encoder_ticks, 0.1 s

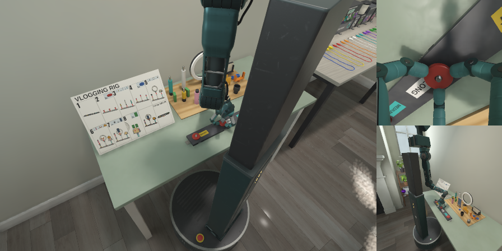R joints 60 -3 74 -33 -94 -53, 135 -215 20, -1 0 -100, 100 -3 -1, 35, tips 0 -26 136, 22 13 136, -22 13 136. Torso joints 838. Base. Camera -217 449 846, 44 -48 -76, -74 -67 0
2725,2015,2884,1668,974,1441,35,0,-26,136,22,13,136,-22,13,136,838,0,0,2048

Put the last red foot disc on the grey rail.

2726,2021,2862,1669,989,1450,20,0,-20,133,18,6,132,-17,6,132,838,0,0,2048
